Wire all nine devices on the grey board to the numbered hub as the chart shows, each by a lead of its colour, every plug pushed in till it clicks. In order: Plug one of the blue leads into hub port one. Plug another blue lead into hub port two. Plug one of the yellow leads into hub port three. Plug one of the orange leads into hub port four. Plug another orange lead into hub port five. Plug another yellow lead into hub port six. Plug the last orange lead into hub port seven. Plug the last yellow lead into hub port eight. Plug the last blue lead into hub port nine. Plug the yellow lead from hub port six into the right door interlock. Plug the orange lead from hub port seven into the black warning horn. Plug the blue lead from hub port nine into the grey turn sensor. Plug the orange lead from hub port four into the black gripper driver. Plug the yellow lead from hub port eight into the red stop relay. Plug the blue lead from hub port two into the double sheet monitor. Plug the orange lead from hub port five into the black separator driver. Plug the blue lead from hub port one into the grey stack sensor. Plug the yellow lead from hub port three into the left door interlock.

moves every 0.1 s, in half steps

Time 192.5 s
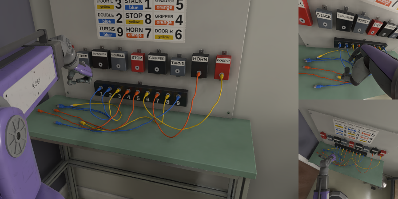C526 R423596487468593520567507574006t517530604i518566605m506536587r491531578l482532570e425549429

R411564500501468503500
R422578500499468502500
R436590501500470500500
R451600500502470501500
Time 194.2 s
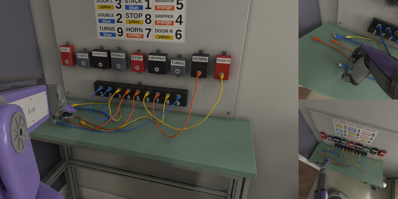C526 R398640487463593508535506593006t518530604i518566605m506536587r491531578l482532570e415584433

R489534502
R493530502
R496522499
R499512497
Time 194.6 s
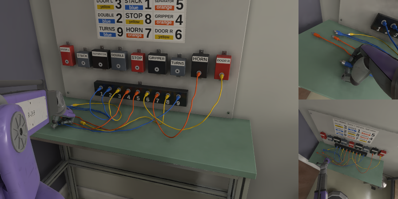C526 R396645488463592508535506594006t518530604i518566604m506536587r491531578l482532570e413590433

hold
Ri499500501
hold
Ri499500502
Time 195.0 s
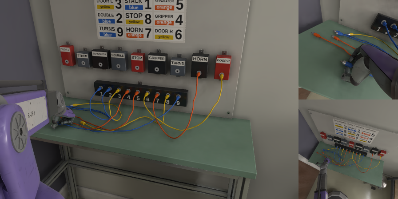C526 R396645488463592509535505594006t517530604i518566604m506536587r491531578l482532570e413590433

hold
hold
hold
Rt500502500i500499501
Rt500505500i500496500
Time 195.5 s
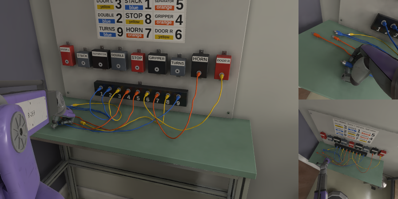C526 R396645488463592509535505594006t517530604i518565604m506536587r491531578l482532570e413590433

hold
Ri500496500
Rt500502500i500496501
Ri500499501
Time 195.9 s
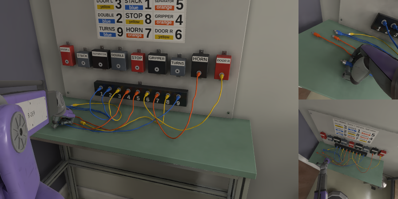C526 R396645488463592508535505594000t518534604i519561604m506536587r491531578l482532570e413590433

Rt500500499i500499500m500500499
Rt500504497i501496498m500499496r500499496l501499497
Rt501508495i502492496m500498496l502499496
Rm500498496r500499496
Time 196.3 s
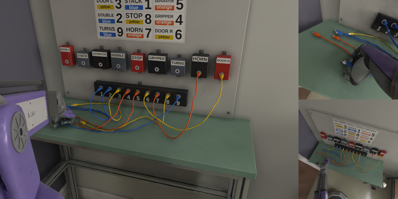C526 R396646488463592508535506594000t518535603i519559603m506535584r491531576l482531568e413590433

Rt501510496i501491496m500498496r500499496l502500496
Ri501491496m500498496r500499496l501499496
Rm501499496r500499496l501499496
Rm501499496r500499496l501499496
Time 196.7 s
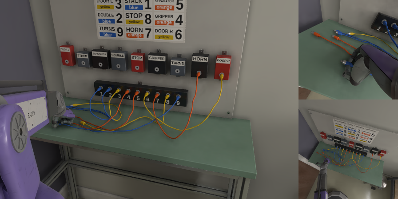C526 R396646488463592508535506594000t518536604i519559603m506533579r492529572l483530563e413590433

Rm500499496r500499496l501500497
Rt501509495m500499496r500499496l500500497
R501488498i501490495m500499496r500499496
R503464499m500500496r500500496l500501498
